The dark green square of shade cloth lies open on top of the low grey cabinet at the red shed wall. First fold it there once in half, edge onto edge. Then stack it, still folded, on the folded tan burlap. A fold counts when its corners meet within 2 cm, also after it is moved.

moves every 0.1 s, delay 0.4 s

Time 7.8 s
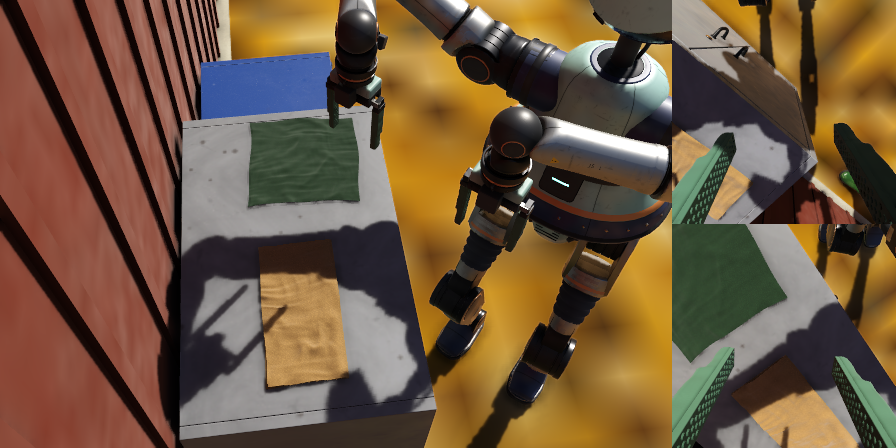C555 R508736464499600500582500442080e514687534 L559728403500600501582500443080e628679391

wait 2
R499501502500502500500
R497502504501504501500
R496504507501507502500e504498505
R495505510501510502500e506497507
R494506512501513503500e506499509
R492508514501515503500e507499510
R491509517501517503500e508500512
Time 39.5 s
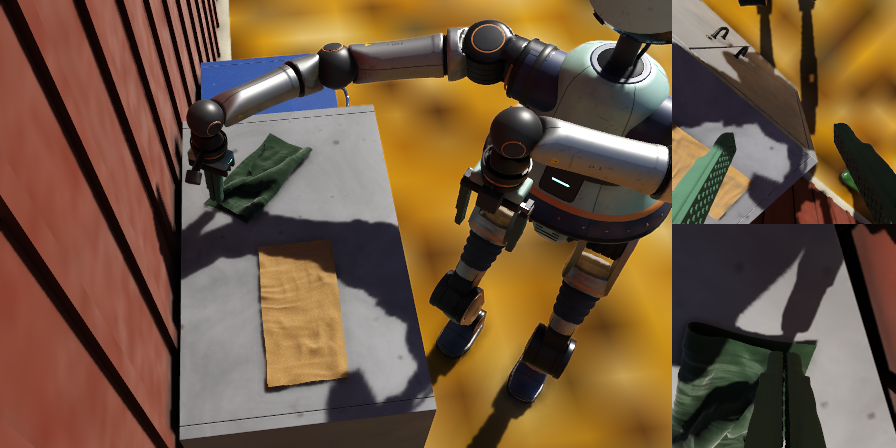C555 R436787465493600498407494536002e499733507 L559728403500600501582500443080e628680391

hold
hold
hold
R500499500
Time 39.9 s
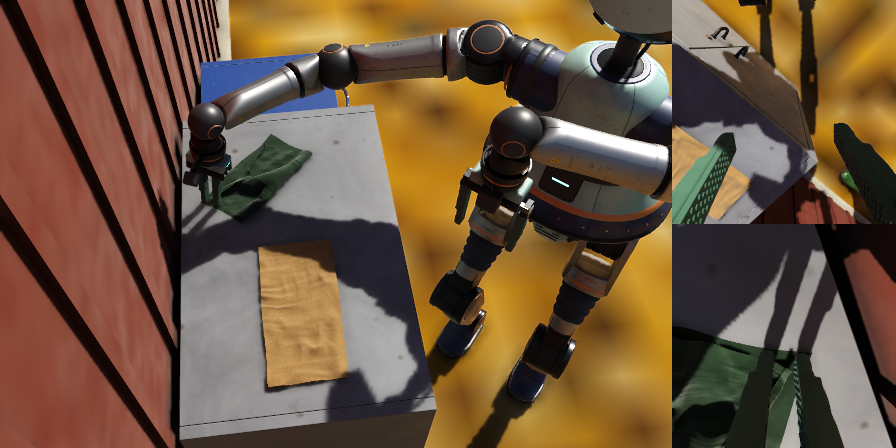C555 R433790466489599496408491537021e499734507 L559728403500600501582500443080e628680391

R500497500
R500488500
R501478501501500499500
R508473505501500497500
R516476510502500494500
R520483514502501492500
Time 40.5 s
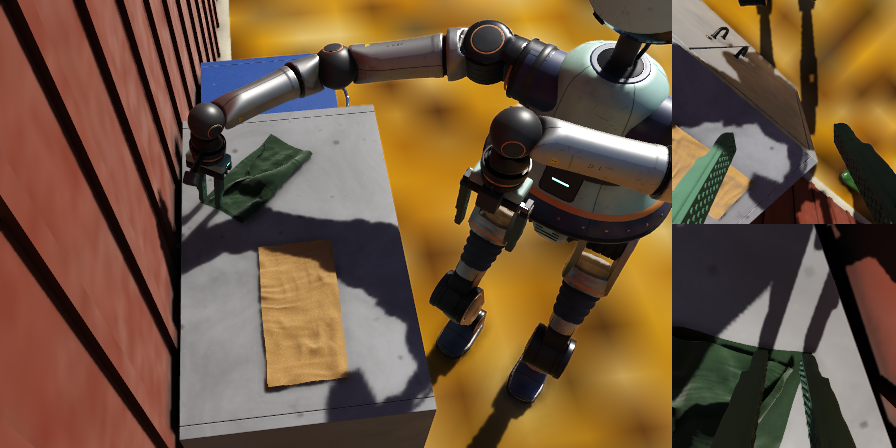C555 R433790466489599496408491537026e499734507 L559728403500600501582500443080e628680391

R520490513502500493500
R513496508501500495500
R505499503
hold
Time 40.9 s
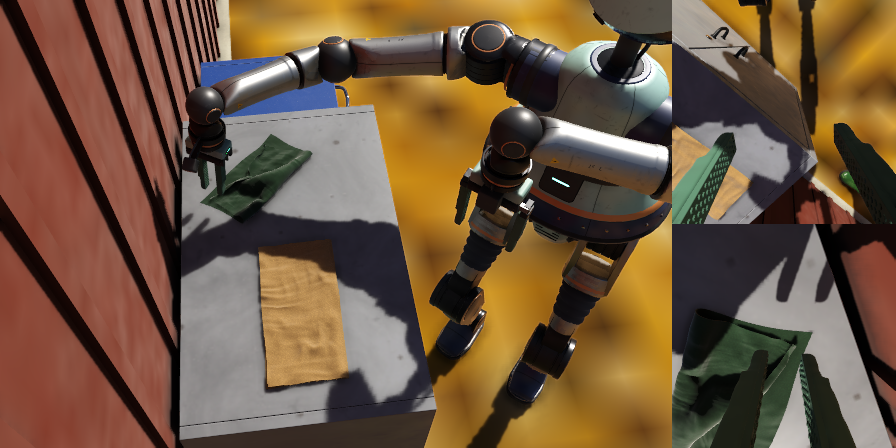C555 R436780468493600498407494537026e498730509 L559728403500600501582500443080e628680391

hold
R495506501494509504503
R491513502489518507500
R491518504487520508500
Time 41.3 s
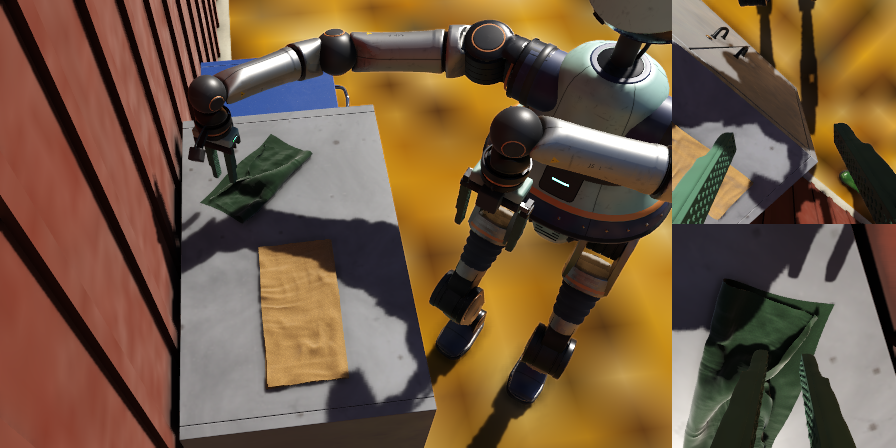C555 R442777472500600500407500538026e499730513 L559728404500600501582500443080e628680391

R492519502488517507500
R495518501493511504500
R498516500
R500515500
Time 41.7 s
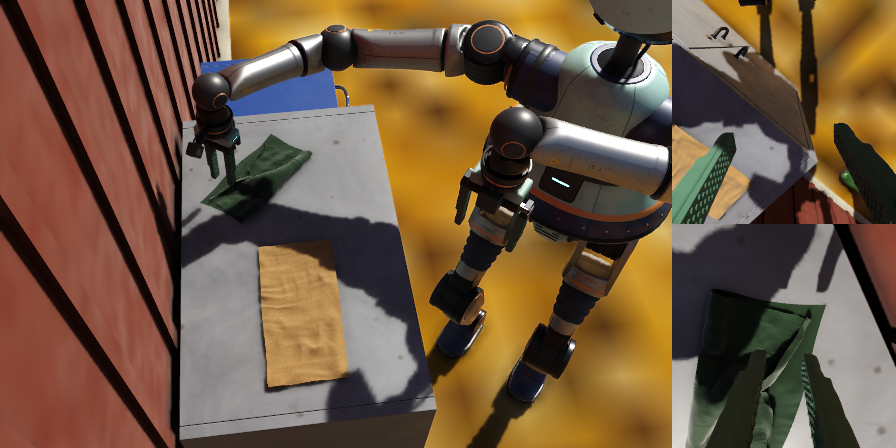C555 R440780472495600492413499549029e500731519 L559728403500600501582500443080e628680391

R500513501
R500508501
hold
hold
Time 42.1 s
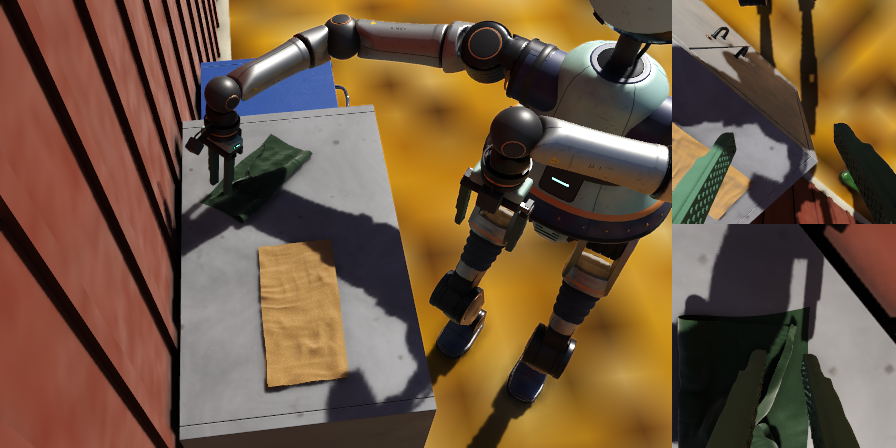C555 R437787472486598483423500563029e502732527 L559728403500600501582500443080e628680391

hold
R500499500500500500471
hold
hold
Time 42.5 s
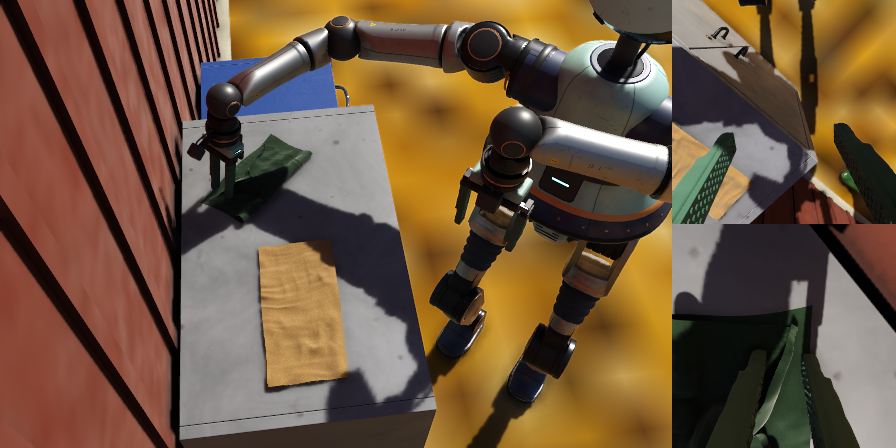C555 R437791473486598483422500563029e502733527 L559728404500600501582500443080e628680391

hold
hold
hold
hold
hold
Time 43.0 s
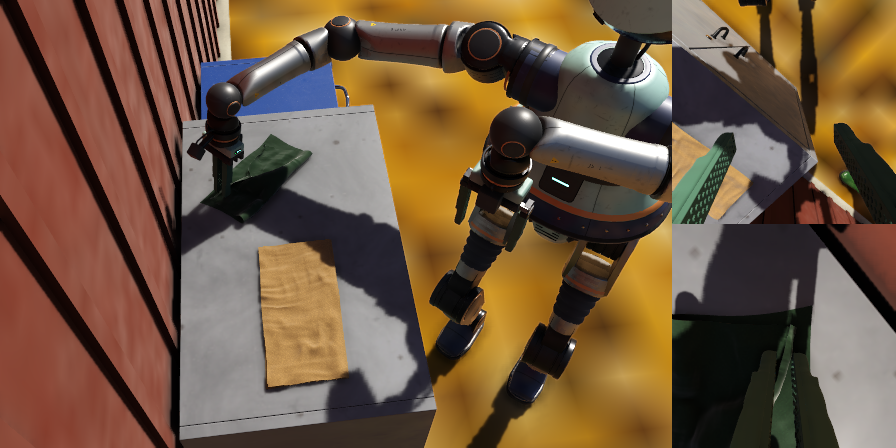C555 R438791473486598483422500563007e502733527 L559728403500600501582500443080e628680391

R500500500
hold
R500495500
R499486500
R498479500499500501500
R497477501
R494483502499500501500
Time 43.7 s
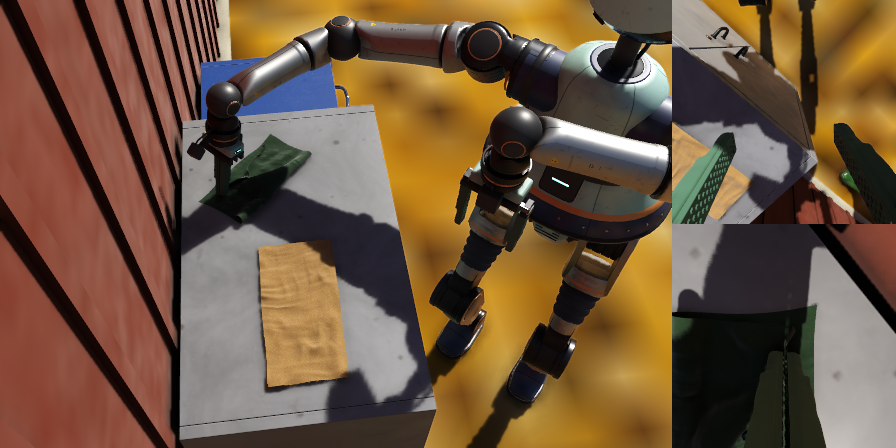C555 R438790473486598483422500563002e502733527 L559728403500600501582500443080e628680391

R490494502499499501500
R489505501498499501500
R491513500498499501500
R496513500
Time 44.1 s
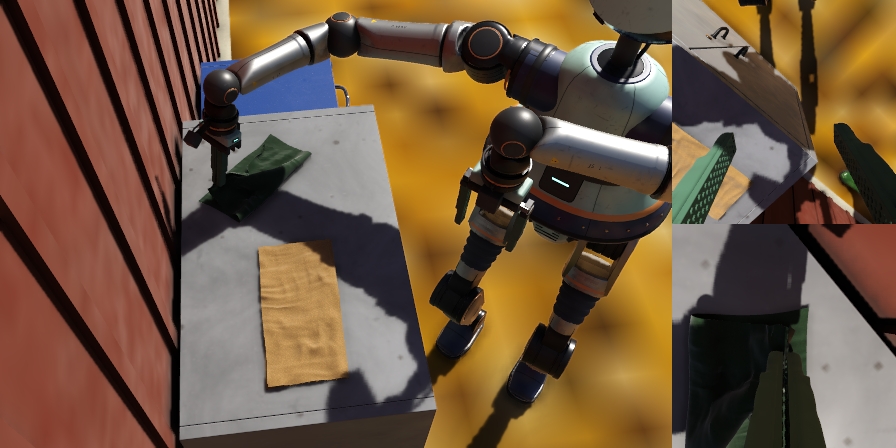C555 R437783473485597482422500563002e502731527 L559728403500600501582500443080e628680391

R499507500500499501500
hold
R500500500500500500500
hold
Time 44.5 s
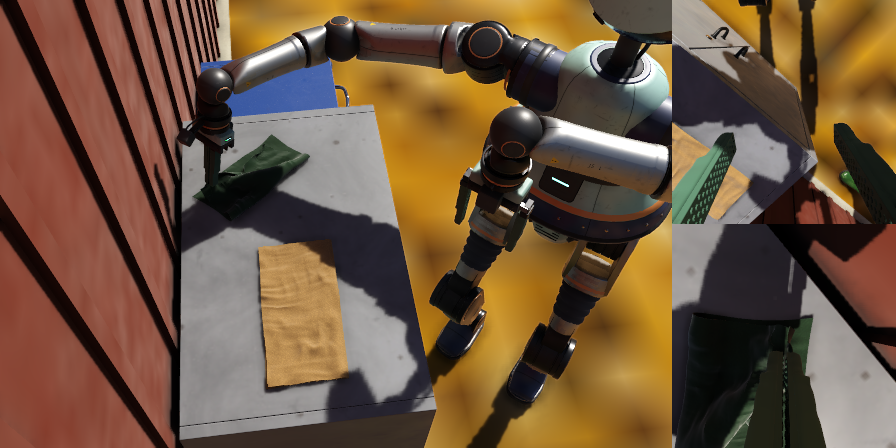C555 R433785473484597480422500562002e501732525 L559728404500600500582500443080e628680391

hold
R498504501499500501500
R496509501499499501500
R496511501498499501500
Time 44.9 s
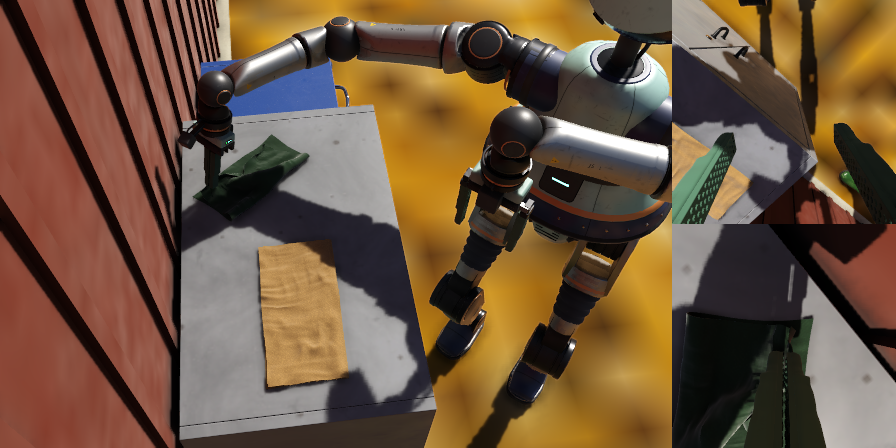C555 R433786474484597480421500562002e502732525 L559728404500600501582500443080e628680391

R497510501498499501518
R498505501499499501500
hold
hold
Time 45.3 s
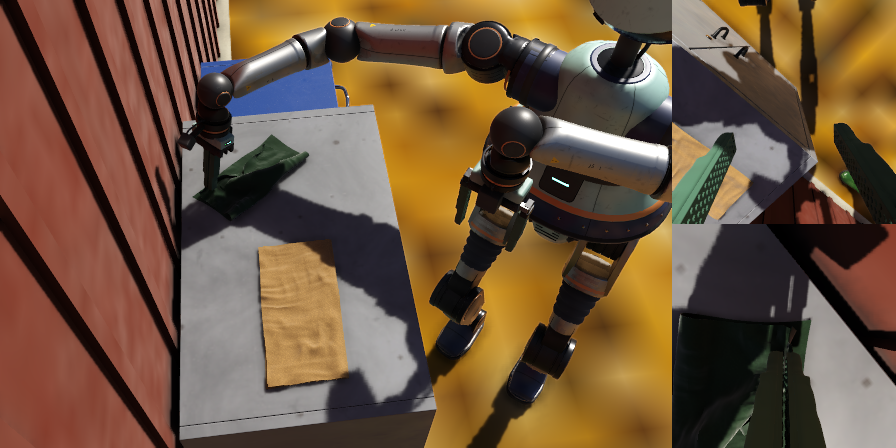C555 R432787474483596479421500561002e502733525 L559728404500600501582500443080e628680391

hold
hold
R500498500
R500492500500499500500
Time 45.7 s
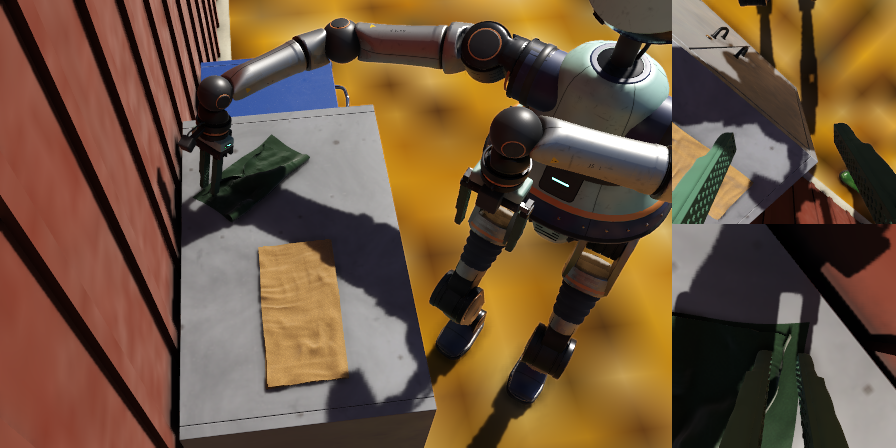C555 R431790474482596477420500560020e502733526 L559728403500600501582500443080e628680391

R500485500500496500494
R503485495502489499500
R507491490503482498500
R509496486504479498500
R509499487504480498500
R505500492503487499500
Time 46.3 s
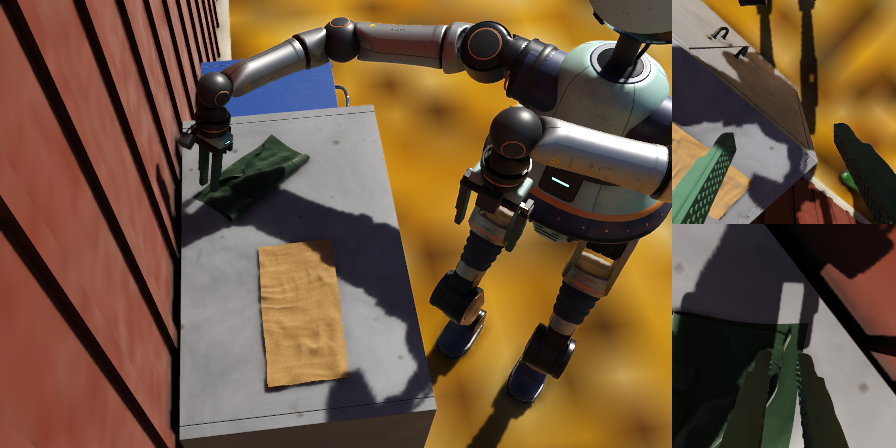C555 R431787474483596476419500558020e502732526 L559728403500600501582500443080e628680391

R502500497
hold
hold
hold
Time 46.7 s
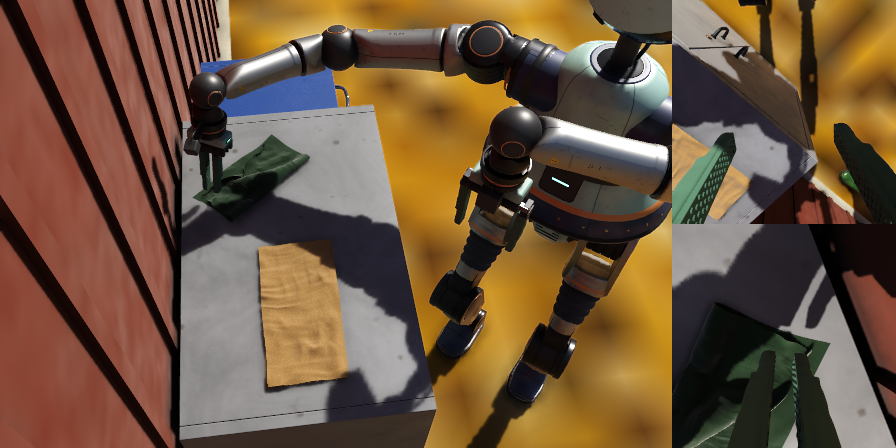C555 R434784469492597478406500533014e500733518 L559728404500600500582500443080e628680391

hold
R498507500500501501500
R496514499501501503500
R497516499
R499513499
